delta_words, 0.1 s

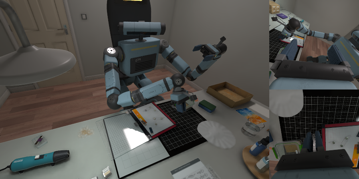R 279 491 533, 23 92 -33, -83 0 -56, 11. L 430 246 797, -92 7 -37, -38 -34 86, 94. Camera 595, 1 56 83, 100 -2 0

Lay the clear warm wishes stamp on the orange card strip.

R left 52 down 2 away 5 cw 2 tipleft 1 close 2 L right 0
